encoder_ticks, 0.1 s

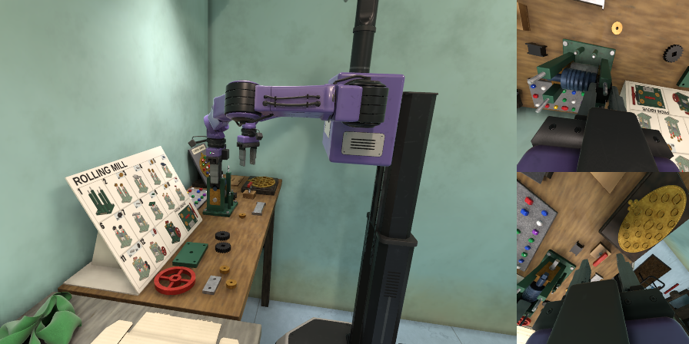R joints 82 70 85 116 53 96 -124, 442 -290 151, 1 0 -100, -62 -78 -1, 50. L joints 90 7 74 75 -60 -89 -87, 514 -32 138, 0 1 -100, 1 100 1, 26. Torso joints 825. Base. Camera 214 1000 452, 13 -96 -25, -99 -15 4
2984,2849,3015,3371,2653,3136,642,50,3072,2130,2893,2900,1370,1031,1054,26,825,0,0,2048

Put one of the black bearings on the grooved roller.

2983,2845,3016,3368,2653,3135,647,50,3073,2131,2893,2903,1371,1030,1056,41,825,0,0,2048
